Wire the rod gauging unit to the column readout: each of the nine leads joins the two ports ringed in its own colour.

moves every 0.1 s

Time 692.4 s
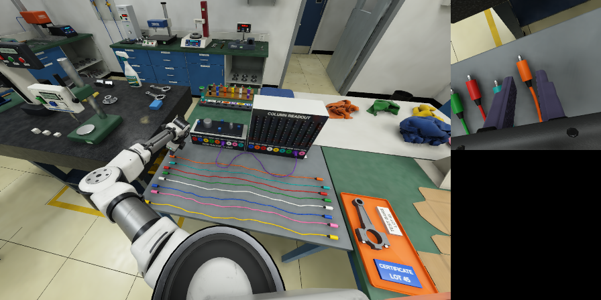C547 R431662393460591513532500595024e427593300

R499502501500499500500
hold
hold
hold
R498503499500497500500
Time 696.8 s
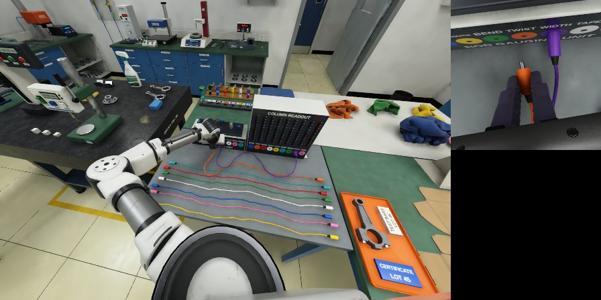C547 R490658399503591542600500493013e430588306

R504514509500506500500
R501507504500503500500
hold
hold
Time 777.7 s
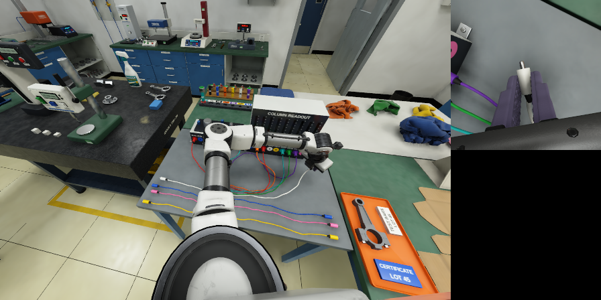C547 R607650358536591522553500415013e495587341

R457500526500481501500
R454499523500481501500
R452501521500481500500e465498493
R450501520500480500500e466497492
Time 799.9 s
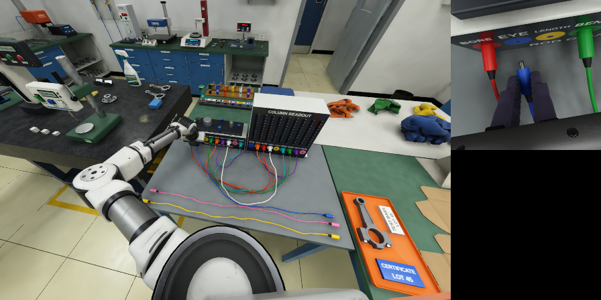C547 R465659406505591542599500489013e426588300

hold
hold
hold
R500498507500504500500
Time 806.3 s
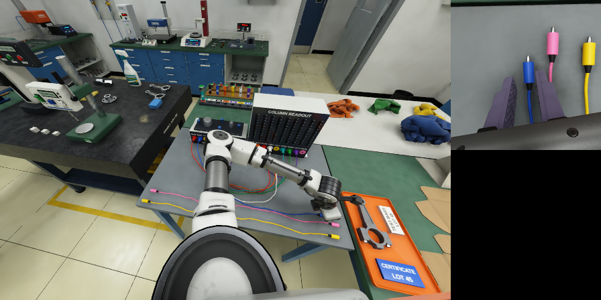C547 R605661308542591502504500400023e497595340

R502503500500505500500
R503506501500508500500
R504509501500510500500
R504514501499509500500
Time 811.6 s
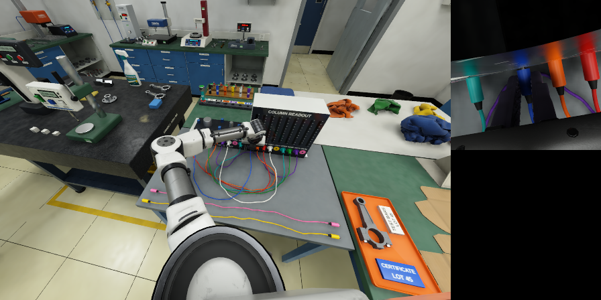C547 R541659398507592540598500481013e459592330

hold
R500499504
R499499499e494497497
hold
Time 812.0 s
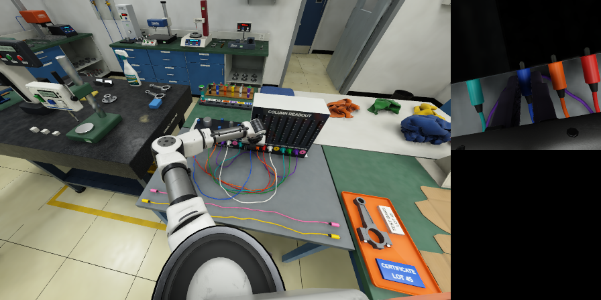C547 R541659399507591540598500481013e459592329

hold
R500499499
hold
R500499499500500500510
hold
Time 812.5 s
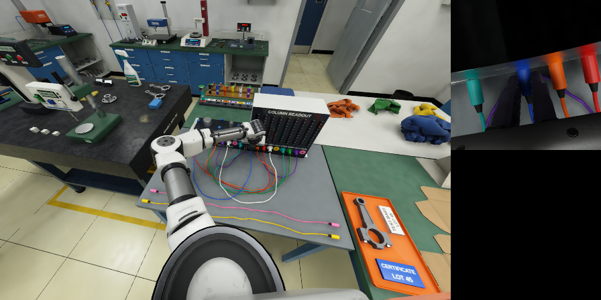C547 R541659399507591541598500481013e459591329

hold
hold
hold
hold
hold
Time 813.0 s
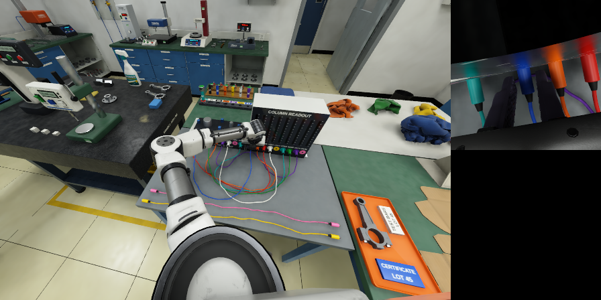C547 R541659398507591541598500481023e459591330

R498492494500498500500
R496483488500495500500
R489473479500491500500
R481469473500488500500e479481489
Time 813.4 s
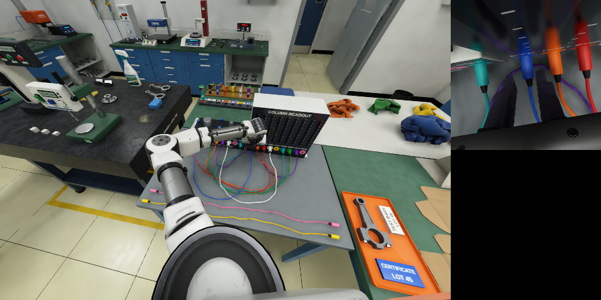C547 R539652393505591541599500489023e455589328

R468476471500485500500e472484483
R457487471500484500500e469491478
R451496473500484500500e466496473
R449500475500484500500e466498470
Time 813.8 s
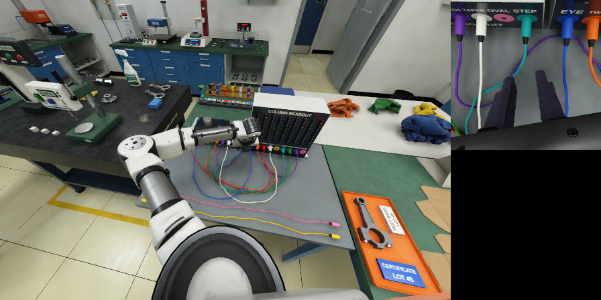C547 R522644381496591542599500511023e442583319

R448501475500484500500e468497468
R448502475499484500500
R448501475499484500500
R449502475500485501500e474500463
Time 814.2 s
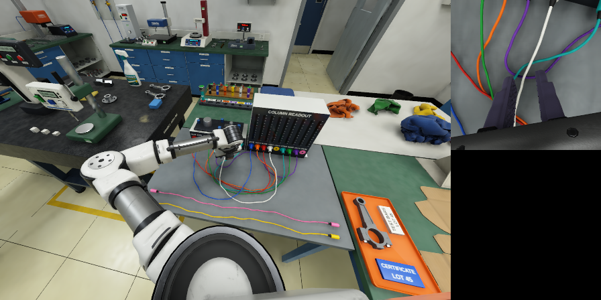C547 R502646372487591540595499531023e428584304

R449501475500485501500
R449501476500484500500e478496460
R450502475500484500500e480495459
R450501475499485500500
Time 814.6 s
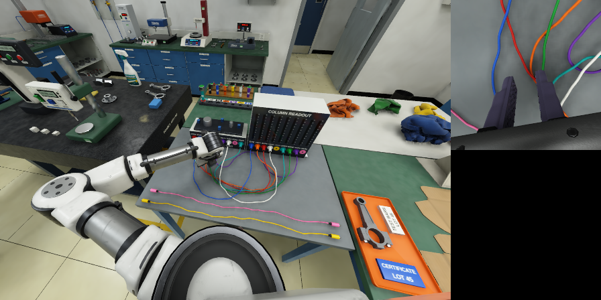C547 R478645360477591536584500555023e418582286

R449500475499485500500
R449501475500484501500e486496455
R449502475500484501500e490495455
R450501475500484500500e493496457
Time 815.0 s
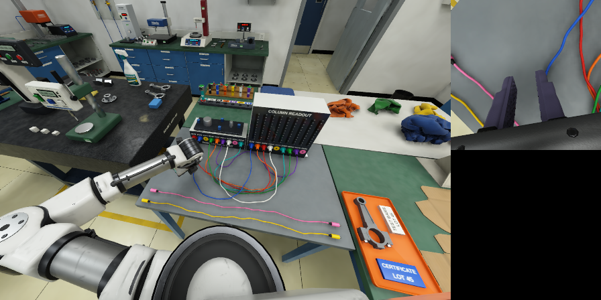C547 R456646350470591529569500572023e412581266

R450501474500484500500
R450503475500485501500
R451509479500484501500e499502466
R454517483500483500500
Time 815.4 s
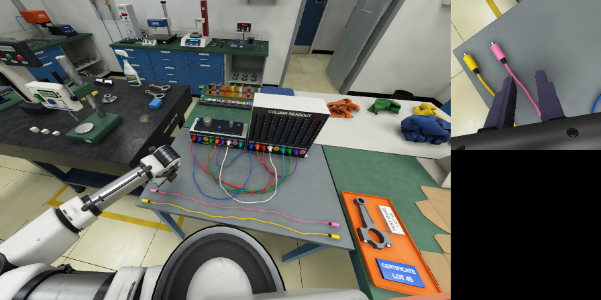C547 R434648340463590522550500586023e411582249

R463525491499484500500
R474528498499487500500
R484523501500491501500
R491516501500495501500e500506503
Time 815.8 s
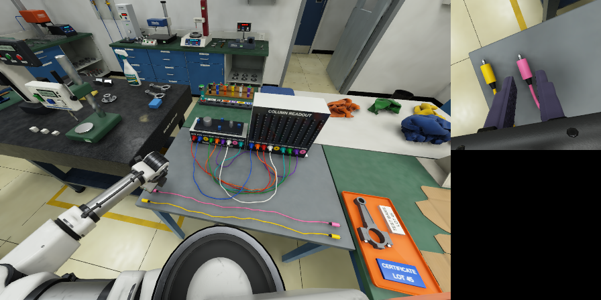C547 R422658338460591513532500595023e411588247

R496507501500498500500
R499502501
hold
hold
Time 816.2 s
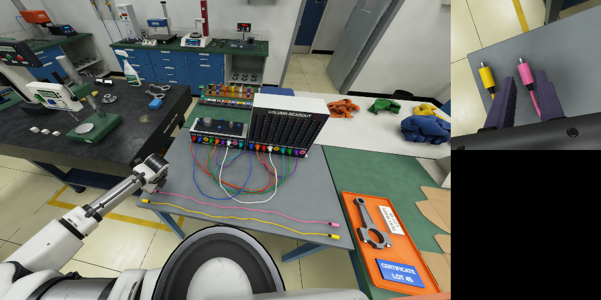C547 R421661338460591513531500595023e412589248

R499503500500497500500
R497507500500494500500
R496514500500493500500
R496518500500492500500
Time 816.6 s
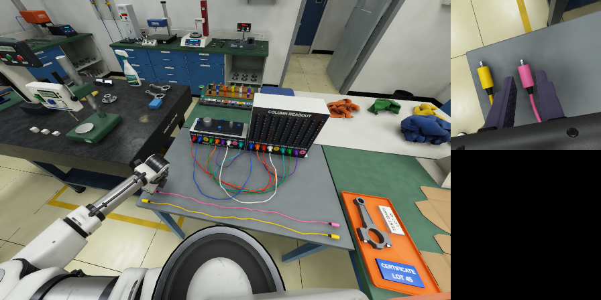C547 R420664338459591510524500597023e412591249

R497517500
R498513500
hold
R500502500
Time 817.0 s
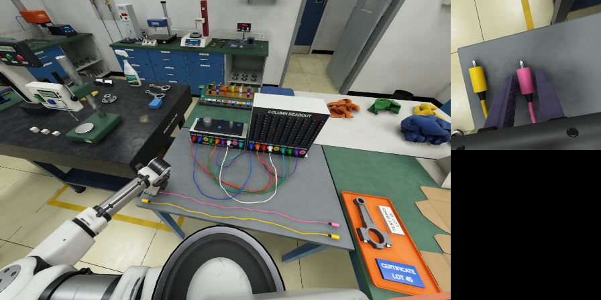C547 R419670338459591508520500598023e412595250

hold
R500500500500500500476
hold
hold
hold
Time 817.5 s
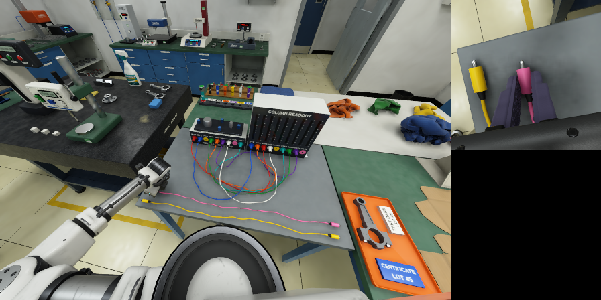C547 R419670338459591508520500598013e412595250

hold
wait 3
R500491503500503500500e499492502
R501481507500506500500e498485502
R503468513500511500500e498480503
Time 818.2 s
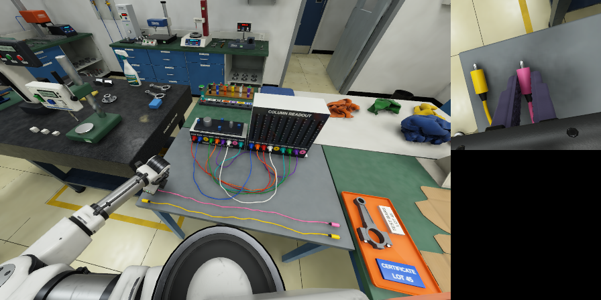C547 R419666339459591510524500597013e412592251

R506459520501515500500e498476504
R511462530500517500500e499479516
R516472538500517500500e500484525
R520485545500516500500e502492534
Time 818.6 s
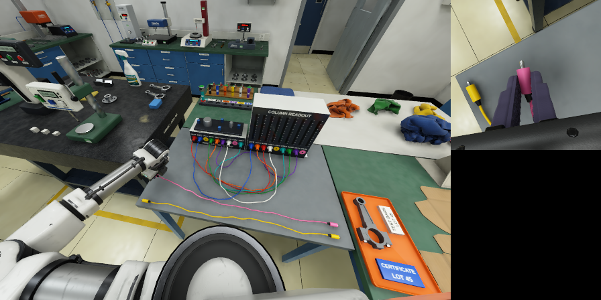C547 R424651351462591519546500589013e411583257

R523493549500515500500e505497541
R525498549500515500500e507502541
R528499547501515500500e509503539
R533499543501516500500e510503536
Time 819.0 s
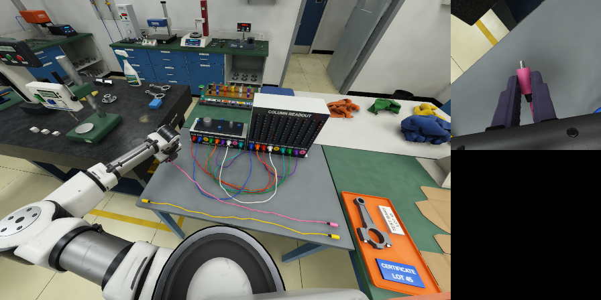C547 R435649372468591527565500576013e414583275

R538498539501517500500e512499536
R544499532500517500500
R549499525500517500500
R552499518500516500500e512500526
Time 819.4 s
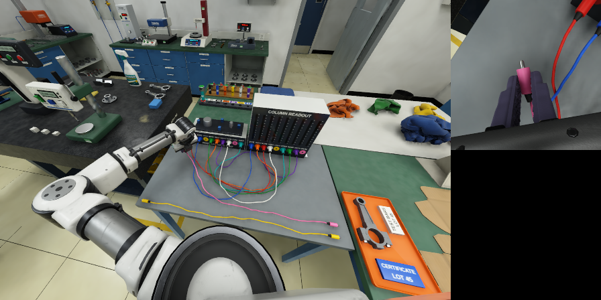C547 R453648386475591534582500558013e420584289

R553499512501516500500e511499522
R554499507500516500500e511501520
R555500504500515499500e512501521
R555500502500515499500e515500523
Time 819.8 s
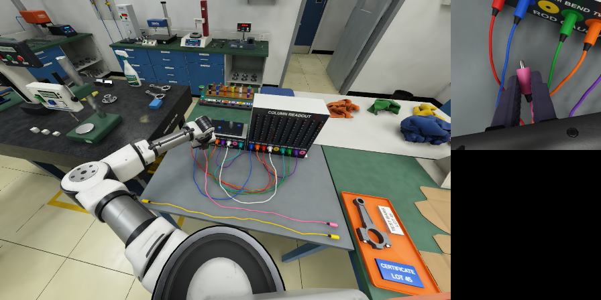C547 R477648390484590540593500537013e425583299

R555500500500514500500e515501522
R554498500500514500500e517499523
R554502500500515500500e520504524
R552505504500516500500e521505524
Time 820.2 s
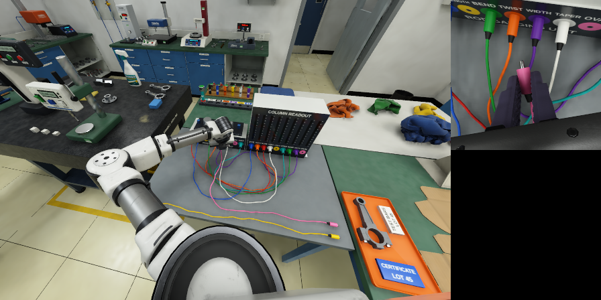C547 R500648389493591542599500516013e433585309

R547510508500516500500e522507523
R535517512500515499500e516511516
R521520515500513499500e514511512
R510519513500509500500
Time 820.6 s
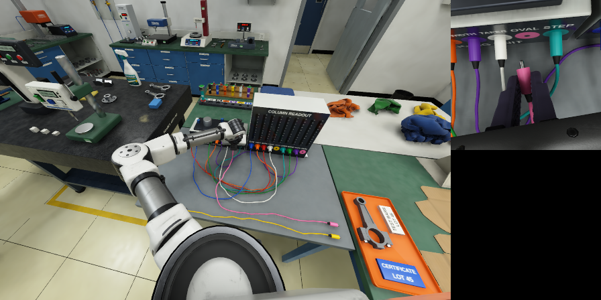C547 R516654394503591542600500494013e440588317

R504513509500506500500
R501508504
hold
hold
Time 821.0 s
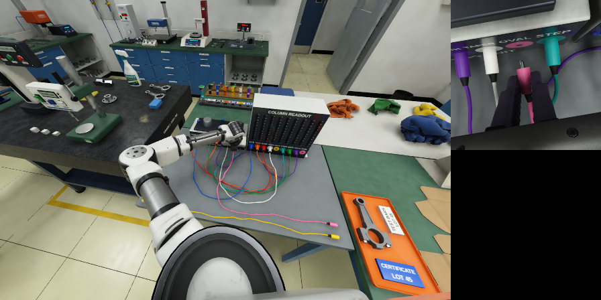C547 R517659396505591542599500489013e442591318

hold
R500500506500504500500
R500501511500508500500
R501502512500506500500
